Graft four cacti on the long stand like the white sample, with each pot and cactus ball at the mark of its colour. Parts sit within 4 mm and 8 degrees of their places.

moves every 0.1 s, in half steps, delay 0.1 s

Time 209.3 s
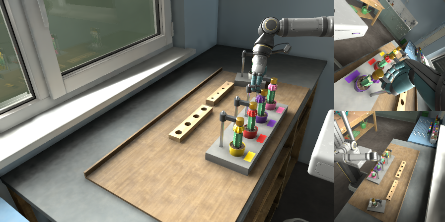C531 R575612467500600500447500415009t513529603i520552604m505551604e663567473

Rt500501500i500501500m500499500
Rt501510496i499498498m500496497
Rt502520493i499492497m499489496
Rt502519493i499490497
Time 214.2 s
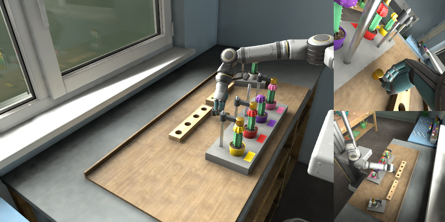C531 R546642477502600499447500415007t513530604i520550605m506549605e629582477

R500514500
R500514500
R500514500
hold
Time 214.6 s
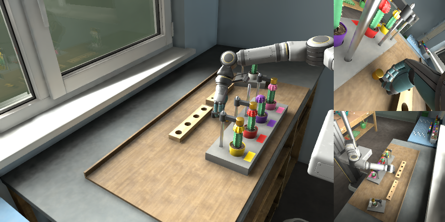C531 R546645477502600499447500415007t513530604i520550605m506549605e629584477

hold
hold
Rt501511496i499496498m499494497
Rt500502500i500499500m500499500
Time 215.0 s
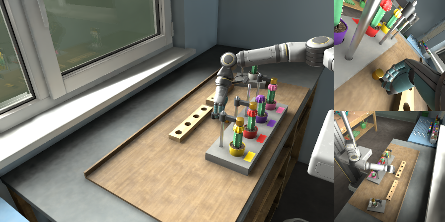C531 R546646477502600499447500415007t513530604i520550605m506549605e629584477

Rt500499500i500501500m500501500
R500498500t500499500i500501500m500502500
Rt500498500i500502500m500502500
R500492500t500498500i500503500m500503500
